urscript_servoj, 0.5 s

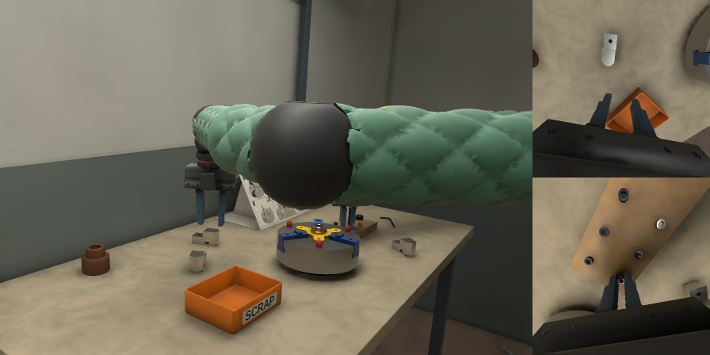R joints 87 40 -99 107 -96 80 -67, 737 -117 43, 0 0 -100, -70 -71 0, 12. L joints 92 52 -93 92 91 -88 -20, 850 351 150, 0 0 -100, -87 -50 0, 35. Torso joints 678. Base. Camera 208 1048 451, 57 -80 -21, -81 -59 5
servoj([1.5117, 0.6932, -1.7229, 1.8686, -1.6775, 1.3998, -1.1777]) # right
rq_move(228) # right
servoj([1.5979, 0.9046, -1.6274, 1.6092, 1.5822, -1.5277, -0.3440]) # left
rq_move(175) # left
set_torso([0.678])
set_base([0.000, 0.000, 0.0000])

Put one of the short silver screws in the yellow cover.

servoj([1.5532, 0.7003, -1.6892, 1.8840, -1.6298, 1.4486, -1.1774]) # right
rq_move(255) # right
